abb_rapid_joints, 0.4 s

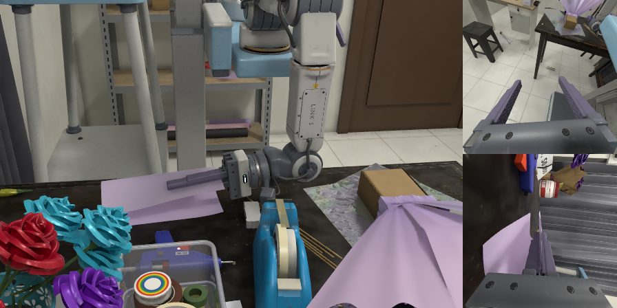R joints 89 72 110 -96 84 -88, 43 -560 51, -99 -10 -12, -12 0 99, 2. L joints 23 28 145 71 56 23, 543 90 149, 12 -81 -58, -93 -30 22, 80. Torso joints 704. Camera 52 -1257 486, 12 88 -47, 99 -13 1
T_ROB_R: MoveAbsJ [89.4,72.0,109.7,-95.6,83.5,-87.8], vmax, fine, tool0;
T_ROB_R: g_MoveTo 1.7;
T_ROB_L: MoveAbsJ [23.5,28.5,145.4,71.1,56.5,22.7], vmax, fine, tool0;
T_ROB_L: g_MoveTo 80.0;
Set_torso [703.7];

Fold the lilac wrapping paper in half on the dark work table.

T_ROB_R: MoveAbsJ [93.0,66.5,111.6,-98.3,66.5,-91.6], vmax, fine, tool0;
T_ROB_R: g_MoveTo 0.0;
